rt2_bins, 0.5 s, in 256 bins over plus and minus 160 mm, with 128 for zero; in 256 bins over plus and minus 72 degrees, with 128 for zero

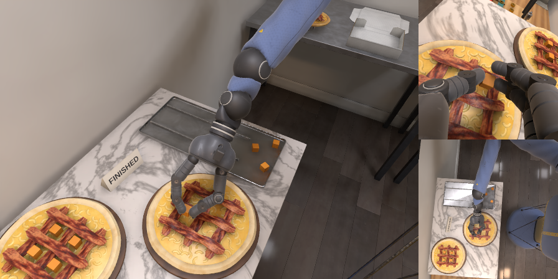R 596 142 90, -7 76 -64, 90 33 29, 10, tips 0 -16 176, 15 14 177, -15 19 178. Base. Camera 380 442 702, 35 -60 -72, -82 -56 6

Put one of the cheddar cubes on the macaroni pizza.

0 128 129 127 128 128 128 255 128 128 128 128 128 128 128 128 128 128 128 128
